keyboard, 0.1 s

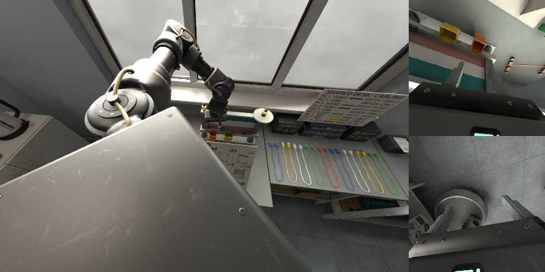R 239 957 -394, 0 100 -1, -17 -1 -99, 110. L 57 624 503, -1 96 29, -100 0 -5, 55. Base. Head 55 57. Camera 1611, 0 83 55, 100 0 0

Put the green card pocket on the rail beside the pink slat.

L> r4 s7 k1 q4
